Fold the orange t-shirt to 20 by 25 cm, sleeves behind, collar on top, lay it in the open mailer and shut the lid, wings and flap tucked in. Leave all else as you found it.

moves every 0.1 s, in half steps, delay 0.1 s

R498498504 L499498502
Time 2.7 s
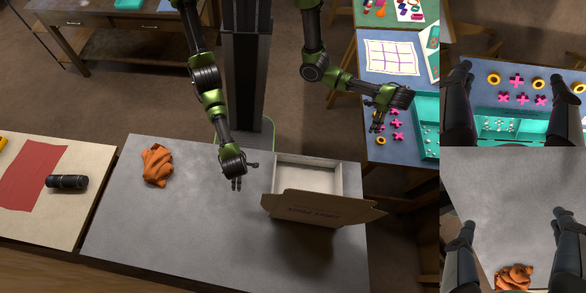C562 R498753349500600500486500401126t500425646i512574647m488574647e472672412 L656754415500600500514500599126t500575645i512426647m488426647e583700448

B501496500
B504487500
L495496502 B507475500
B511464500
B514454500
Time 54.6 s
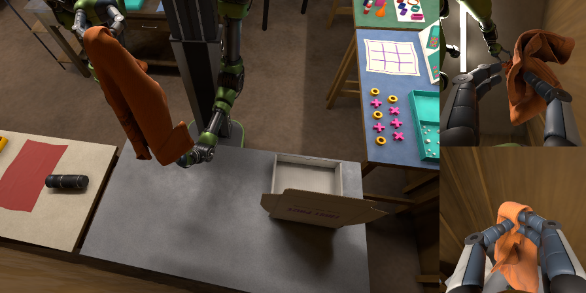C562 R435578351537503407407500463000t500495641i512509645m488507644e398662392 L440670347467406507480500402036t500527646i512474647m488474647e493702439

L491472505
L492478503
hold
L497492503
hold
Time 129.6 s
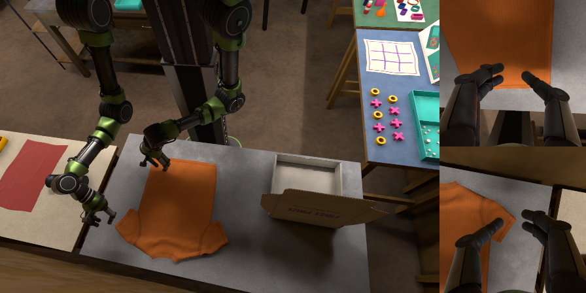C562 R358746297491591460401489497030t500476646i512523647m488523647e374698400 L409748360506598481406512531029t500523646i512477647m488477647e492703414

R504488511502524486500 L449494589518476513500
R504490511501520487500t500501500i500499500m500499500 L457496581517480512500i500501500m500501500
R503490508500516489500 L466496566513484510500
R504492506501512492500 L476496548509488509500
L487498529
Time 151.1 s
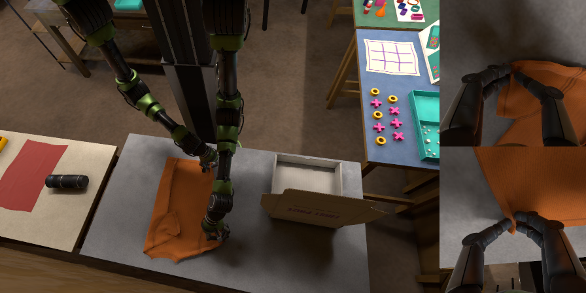C562 R463782371496600501401496515004t500490642i512511644m488511644e386703430 L476781286520594471409507459005t500510643i512489644m488488644e490700391

Rt500508497i500493498m500493498 Lt500494498i500505499m500505499
Rt500514493i500489495m500488495 Lt500489495i500509497m500510497
Rt500513494i500489496m500489496 Lt500489495i500509496m500510497
Rt500516491i500487494m500486494 Lt500486493i500512495m500512496
Rt500517491i500486494m500485494
Rt500518490i500485493m500485493 Lt500484491i500514494m500514494
Rm500484493 Lt500483490i500514493m500515494
Li500514493
Li500514493
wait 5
R499498502 L498496504
R499494502 L496486505
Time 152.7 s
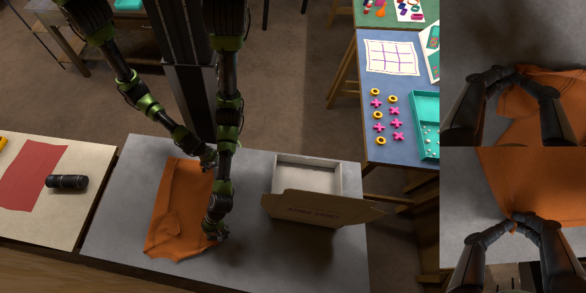C562 R463782371496600501401496515000t500494641i512507644m488508644e386703430 L476781286520594471409507459000t500505641i512494644m488493643e491700391

R497490501499500497500 L492472503500502500500
R497484503 L488460503500504500500
R494480504500500496500i500485493 L482450505501506498500m500515493
R491478505498500495500t500518490 L475444506499508497500i500515493
R488478503499500493500 L467442505500512496500
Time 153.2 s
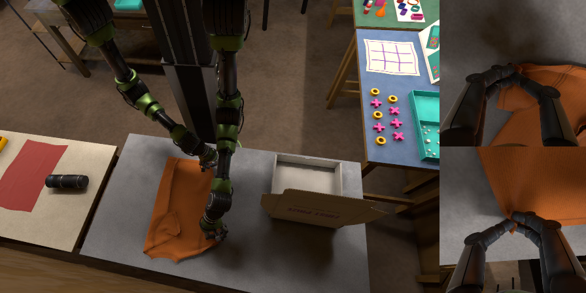C562 R463780371497600501401497515000t500494641i512507644m488508644e385703431 L474776286520594471408507461000t500505641i512495644m488493644e490701393

R486478502497500492500 L460446506500514496500
R484478501498500490500 L453450507501516494500
R483480503499500488500 L450456508499518493500t500482490
R480482504499500488500 L446460508499520493500
R480484504499500488500 L443464509499522493500
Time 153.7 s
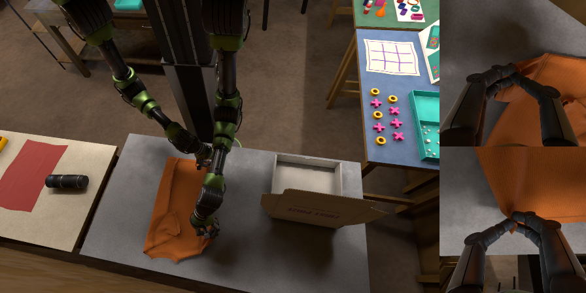C562 R460775371503600499401503515000t500494641i512507644m488508644e381703435 L466765287520593469405511470000t500505641i512495644m488493644e489701394

R480488504499500488500 L440468510501522494500
R480488504498500486500 L439472509501522494500
R478490505498500486500 L437476509501522494500
R478492505498500486500 L435480508499524493500
R479492503498500486500 L432484509499524493500
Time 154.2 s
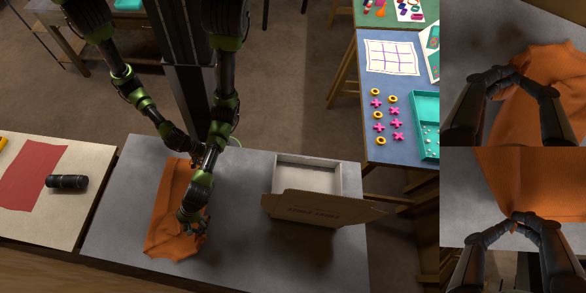C562 R456772372512599498402513515000t500494641i512507644m488508644e377703440 L454759289520592466402515485000t500504641i512495644m488493644e486700393

R479494503498500486500 L431488511499524493500
R479496503498500486500 L433494511499524493500
R478498505498500486500 L434500510499524493500
R478500505498500486500 L434504510501524494500
R478500505498500486500 L434506510501524494500
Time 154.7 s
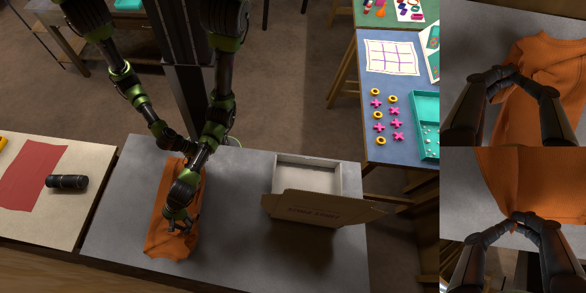C562 R452771372522597497404523514000t500494641i512507644m488508644e374702446 L440757291519590461402521501000t500504641i512495644m488493644e483699391

R479502503498500486500 L436512510501524494500
R479506503498500486500 L436516510499524493500
R479508503498500486500 L439522509499524493500
R480508504498500486500 L441526508498522495500m500516493
R483510503497500488500 L444532507500520496500
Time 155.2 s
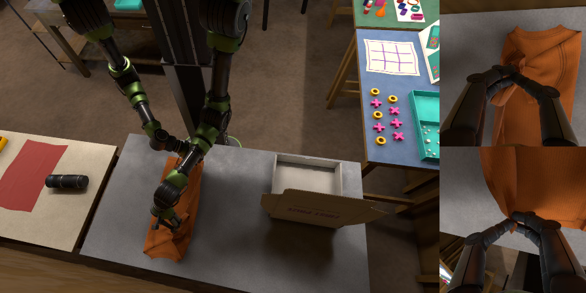C562 R447772373532595495407533514000t500494641i512507644m488508644e374701451 L427760292517589458405526518000t500504641i512495644m488493644e477698387

R485514504499502488500 L449540510500518496500
R486516502498502490500 L455546508500518496500
R488518503499500493500 L464552508500514496500
R492518503498500495500 L472550505499512497500
R495518502500500496500 L480548504
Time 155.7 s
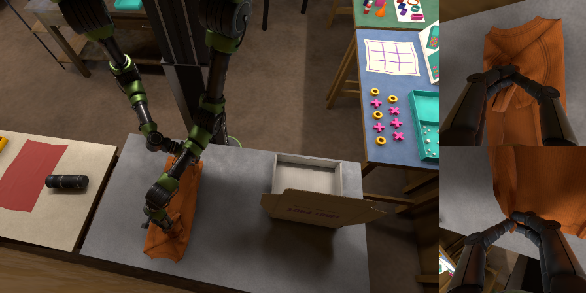C562 R444775373540592494410540514000t500494641i512507644m488508644e375700454 L416768293514589456409530530000t500504641i512495644m488493644e472695383

R497514501 L488540503500506500500
R497512501 L491530505500504500500
hold
L498508504
hold
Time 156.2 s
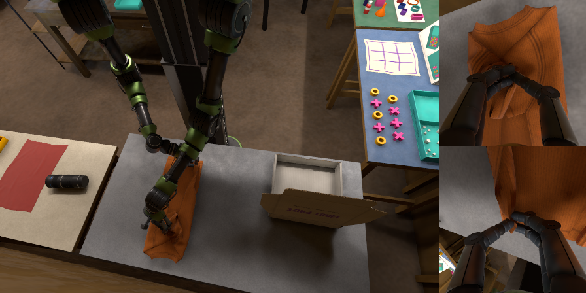C562 R443778373542591494410542514000t500494641i512507644m488508644e376700453 L413776294514588455411530533000t500504641i512496644m488493644e469693380

R501500503
hold
R501500503
hold
hold
R501500503
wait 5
R502500501
hold
hold
hold
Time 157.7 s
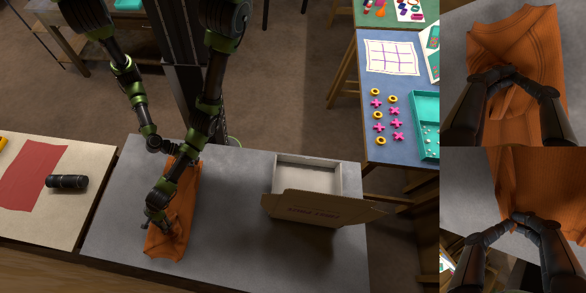C562 R443778374542591494410542514000t500494641i512507644m488508644e376700453 L413777294513588455411530533000t500504641i512496644m488493644e468693380

hold
hold
hold
hold
hold
hold
hold
hold
R501500503
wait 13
R501498503499500502500 L503494497
R499498502500500504500 L506488492
R497498503500500509500 L511480485
R496498505501500512500 L515478482
R496500505502500514500 L517484481501500503500
R494500504501500516500 L517492481501500507500
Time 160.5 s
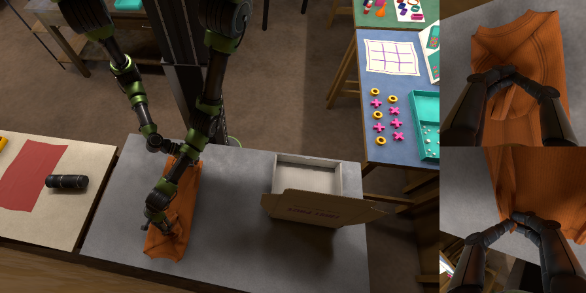C562 R443778374538592494409538514000t500494641i512507644m488508644e375700453 L415775292513588455411530534000t500504641i512496644m488493644e469693379

R494500504501500516500 L514502484504500511500
R497498503501500516500 L509510489505500513500
R497498503501500512500 L506512492503500512500
R499500502500500509500 L504512495502500510500
Ri500485493 L503506497
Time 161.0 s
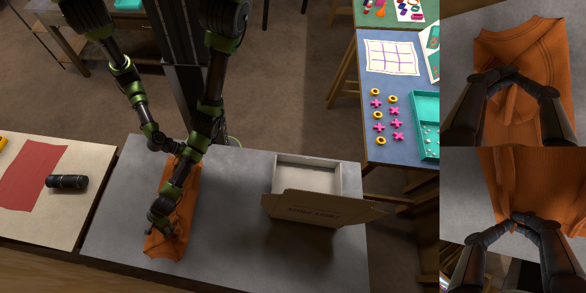C562 R441778374528596496405528515000t500494641i512507644m488508644e374700453 L417775289507590458409523534000t500504641i512496644m488493644e471692377

Rm500484492
hold
hold
hold
hold
R498498504501500507500t500517491i500486494m500486493 L498498504501500503500t500484491i500513493m500514493
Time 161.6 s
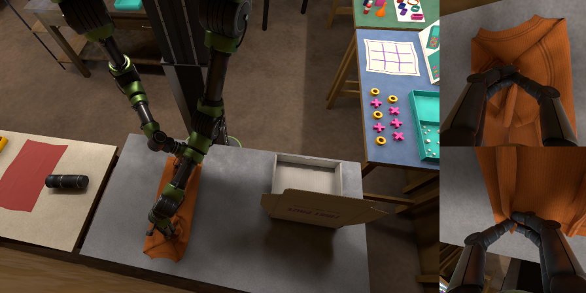C562 R441779374526596496405526515000t500494641i512507644m488508644e374700452 L417776288505591458408521534000t500504641i512496644m488493644e471692376

R497498503503500512500t500515492i500488495m500487494 L496498505504500506500t500487493i500510495m500512495
R495496502503500517500t500510496i500492497m500491497 L493498506503500508500t500492496i500506497m500508497
R495496502503500517500t500498501i500502500m500501500 L493498506502500510500t500503502i500496501m500498501
R494498504502500519500t500490503i500508502m500507501 L493498506502500510500t500511504i500490502m500492502
R492498503502500519500t500488503i500509502m500509501 L493498506504500511500t500512504i500489502m500491502
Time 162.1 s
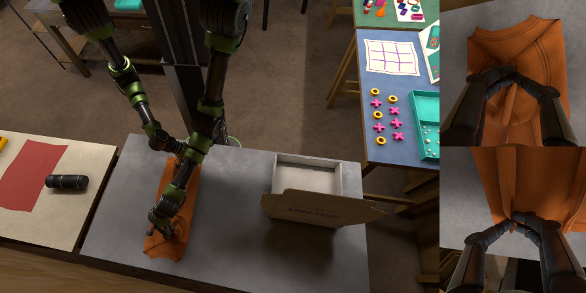C562 R440778375517598498403517515000t500493642i512509645m488509645e373701451 L416776289501591460408516535000t500506642i512493645m488492645e471692376

R493498501502500519500t500487503i500510502m500510502 L491498505504500511500t500513503i500489502m500490502
R493496501501500518500t500493501i500506501m500506501 L493498506502500510500t500506501i500495501m500495501
R495496502502500519500t500495500i500505500m500505500 L493498506502500510500t500506500i500494500m500494500
R492498503501500516500t500497500i500504500m500504500 L490496507503500508500t500503500i500497500m500496500
R480498504501500512500 L480494515t500503500i500497500m500496500
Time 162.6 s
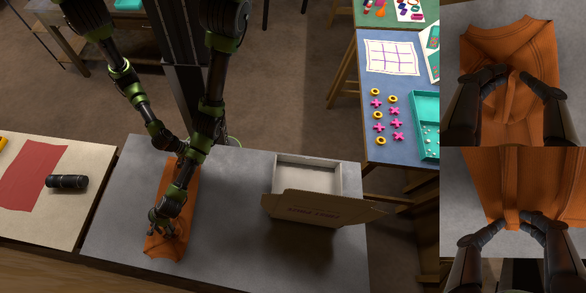C562 R438778375504600499401504515024t500479645i512520646m488520646e373701449 L414776290495592462407509535023t500521646i512481646m488481647e472692376

R464496508 L468492523i500498500
R454494510 L461490528
R452488509t500499500i500501500m500501500 L461486528t500501500m500499500
R458476505 L474474519i500499500
R464464501 L488462508
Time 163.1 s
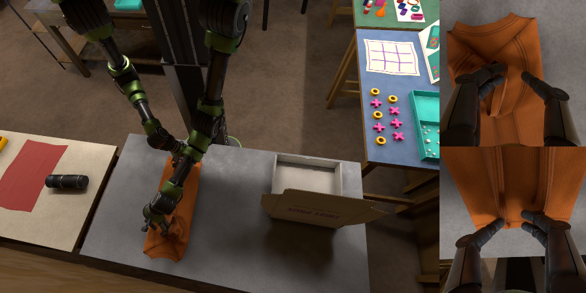C562 R430777376501600500401501515028t500477645i512522647m488522646e373700452 L407774294493593463407507535028t500523646i512478646m488478647e471693378

R470454498 L501452498
R475450497t500499500m500501500 L505448494t500501500i500499500m500499500
R475448497 L508448493
R476448496 L507450494
R474458490499498502500 L511460496500502500500
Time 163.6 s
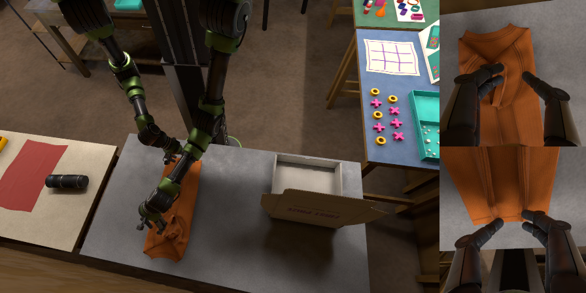C562 R424767376501600500401501515030t500476645i512522647m488523646e373699457 L407765293493592463407507535030t500524646i512477647m488477647e472694380

R473470481497496503500 L515470496
R468474468493494501500 L524476491499504502500
R462472454488494501500 L530474487499506502500
R449466442486492502500 L538470484499508502500
R442460434484490501500 L543464482497508501500
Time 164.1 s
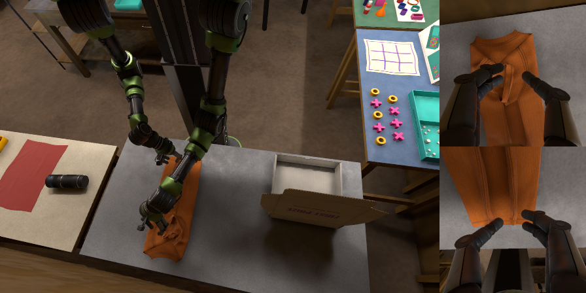C562 R417761370500600496401501512030t500476645i512522647m488523646e377699458 L411759291492592462408507537030t500524646i512477647m488477647e474695381

R436456427484488501500 L546462481497508501500
R435456426484488501500 L548462480497510501500
R434456424481488502500 L548462480497510501500
R433456426481488502500 L548462480498510499500
R433456426481490502500 L548460480498510499500
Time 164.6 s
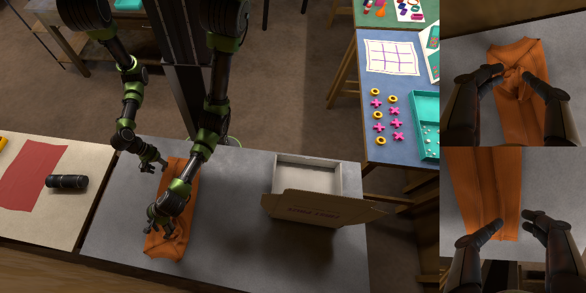C562 R404752354501599484400501504030t500476645i512522647m488523646e383701451 L420751287488592462410507543030t500524646i512477647m488477647e477695380

R436456423483488503500 L546462481498508499500
R450464416483486503500 L540466481499510502500
R465472407485484504500 L531472479499510502500
R480478399488482503500 L523476479500510500500
R486480395488482503500 L521480479500510500500
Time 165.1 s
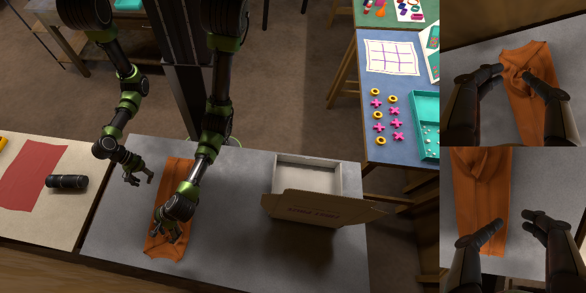C562 R393745336501596472400500494030t500476645i512522647m488523646e385703438 L428744283485591462413507549030t500524646i512477647m488477647e480694378

R490480392488480503500 L518482480500510500500
R492482393487480505500 L518482480500510500500
R492482393487480505500 L518482480500510500500
R493482394488480503500 L517482481500510500500
R493482394488480503500 L515484481500510500500
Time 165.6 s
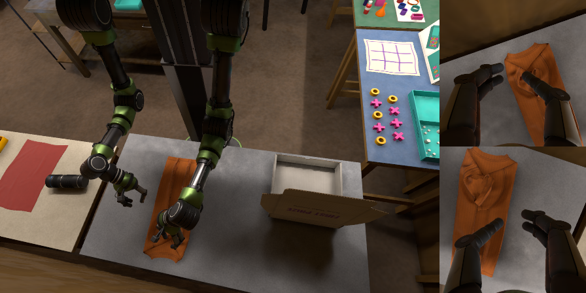C562 R391741314503593465402496480030t500476645i512522647m488523646e382702417 L432741278482591463417507556030t500524646i512477647m488477647e481692373

R496484393490480502500i500501500 L515484481501510498500i500499500
R505488392495482502500 L509490484501510498500
R515492395497482501500i500501500m500501500 L504492486503510497500t500501500m500499500
R520494402501484503500 L500496489503510497500
R520496412501486503500 L500498491503508497500
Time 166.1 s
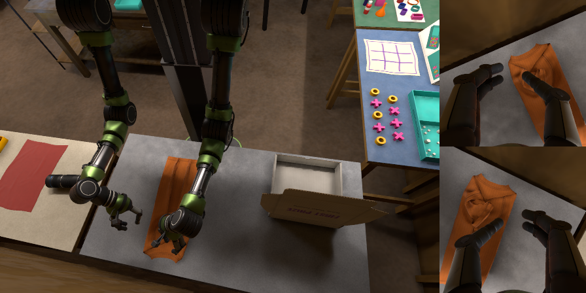C562 R391739291507592461406494467031t500476645i512523647m488524647e380696395 L434739274481592465421507561031t500525646i512476647m488477647e481689367

R516496430502488501500 L501498494503508499500
R512496450502492501500 L500498496
R508496473
R503496488
R501498498500498500500
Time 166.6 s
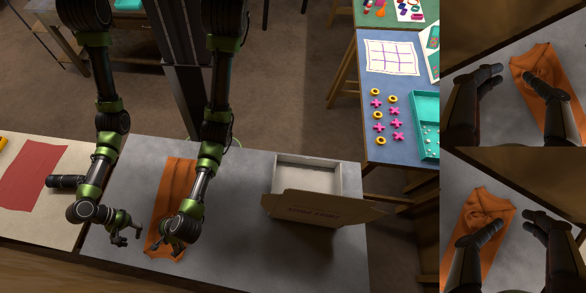C562 R394739279509593463408493461031t500476645i512523647m488524647e380688380 L434739272480592468424506565032t500525646i512476647m488476647e480687363

hold
hold
hold
R502502501 L501504503
R501516503e500516496 L501516503e498514495
R501534503e499534497 L501534503e498532495
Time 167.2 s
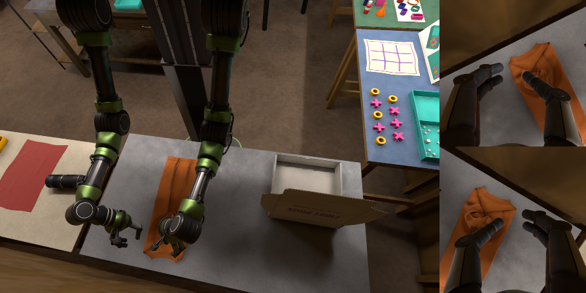C562 R394739279509593464409493460031t500476645i512523647m488524647e380687379 L434739272480592467424506565032t500525646i512476647m488476647e480687363

R501552503e499548497 L501552503e498548495
R499560502e500552496 L501560503e498552495
R499560502e500552496 L501562503e498552495
R501552503e499552497 L501552503e497552497
R501536503e499546497 L501536503e498546495
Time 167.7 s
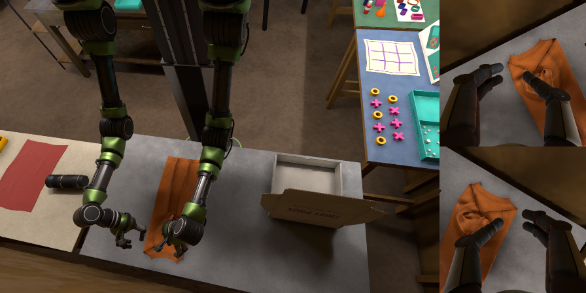C562 R394751279509593464409493460031t500476645i512523647m488524647e380696379 L434751272480592468424506565032t500525646i512476647m488476647e480696363

hold
hold
hold
hold
R504502506500504500500t500499500i500501500
R509504509498510499500m500501500 L503498503
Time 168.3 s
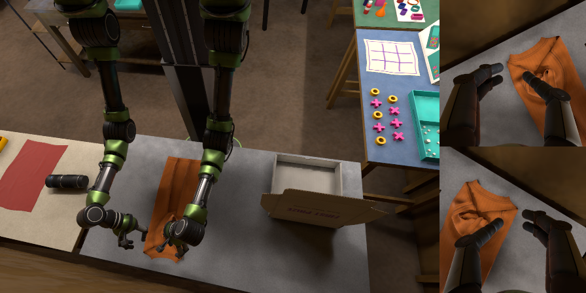C562 R394754279509593463409493460031t500476645i512523647m488524647e380702379 L434754273480592468424506565032t500525646i512476647m488476647e480702363

R516508514499518497500t500499500 L505498502
R520512518499524497500t500499500i500501500 L509498504
R524514524500530496500t500499500 L512498503
R530518527500536496500t500498500i500501500m500501500 L512498503
R532520530500538496500t500499500i500501500 L513498501
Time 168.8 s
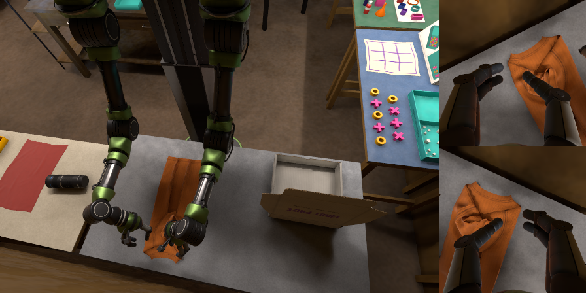C562 R397756281506592462404495472034t500474646i512525647m488525647e382706384 L435754273480592468424506565032t500525646i512476647m488476647e481702364

R532520530500540496500t500499500i500502500m500501500 L513498501
R533520528500540496500i500501500m500501500 L513498501
R533520528500540496500t500499500i500501500m500501500 L513498501
R533520528500540496500m500501500 L514498504
R534522531500540496500 L514498504
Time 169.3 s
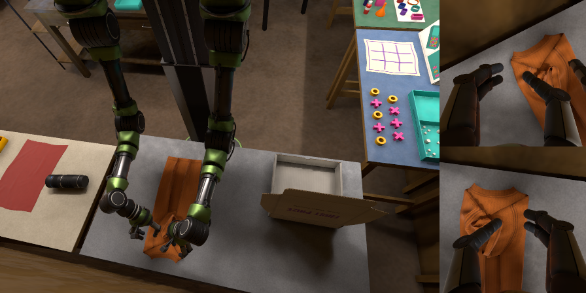C562 R403760286498593462400498500036t500473646i512526647m488526647e385711394 L437754273480592467424506565032t500525646i512476647m488476647e482702364

R539528531499540497500 L514498502
R542534532499538497500 L513498501
R546540534498538499500 L513500501
R542542532498536499500 L513500501
R530546525498526499500 L512498503
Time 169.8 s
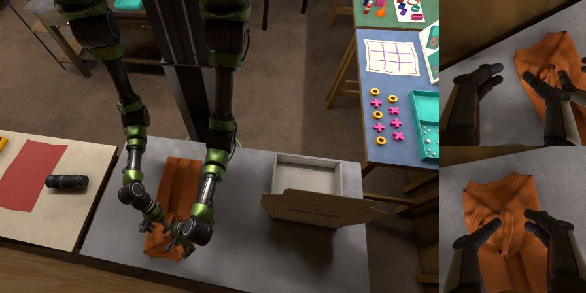C562 R411767292489593464404500528037t500472646i512527647m488527647e388714403 L440754273480592468424506565032t500525646i512476647m488476647e483703364

R516546514 L512498503
R506542507500506500500
R503532503 L505498502
R501520503
hold
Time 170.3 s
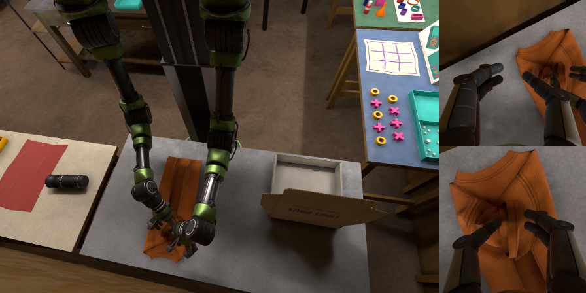C562 R415776295485593466408500539037t500472646i512527647m488527647e390715406 L442754273480592468424506565032t500525646i512476647m488476647e483703364

R499502502
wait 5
R499498502
hold
hold
R499498502
R500498500499500502500
R502496501502500505500
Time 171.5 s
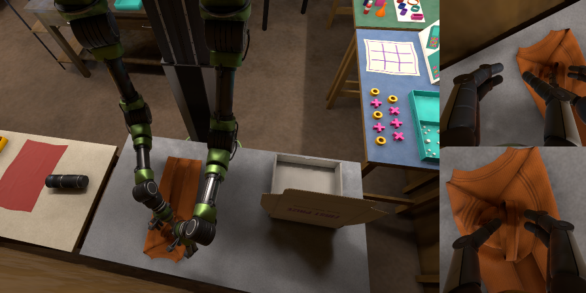C562 R415777295485593466408500539037t500472646i512527647m488527647e390715405 L442754273480592468424506565032t500525646i512476647m488476647e484703365

R504496500504500511500
R506496501506500516500
R509494500508500521500
R512492499509500524500
R512490497510500526500
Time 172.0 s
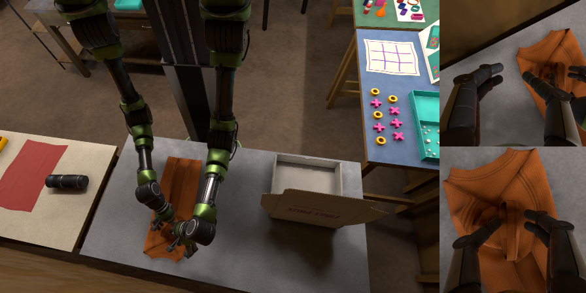C562 R416776295478592468408491538037t500472646i512527647m488527647e391714403 L442754273480592468424506565032t500525646i512476647m488476647e484703365

R512492499511500529500
R506498501509500524500
R498506505506500516500
R484510510
R476506513
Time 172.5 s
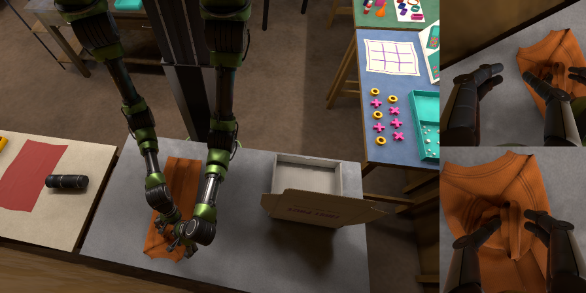C562 R417776294462589474411473537037t500472646i512527647m488527647e395711397 L442754273480592468424506565032t500525646i512476647m488476647e484703365

R471502515
R469500515
R467500514
R467500514
R469500515
